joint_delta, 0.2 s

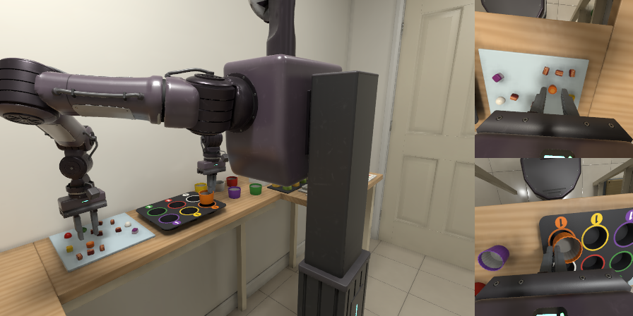R joints 95 31 -109 107 -70 0 167, 429 -82 83, 0 7 -100, 3 100 7, 3. L joints 103 58 -125 93 -66 6 122, 483 358 61, 0 0 -100, 3 100 0, 29. Torso joints 790. Base. Camera -316 565 442, 66 -71 -23, -74 -68 -2

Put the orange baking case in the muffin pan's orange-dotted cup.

R496499498498503496499497 L496498499497505499500500 B500500500
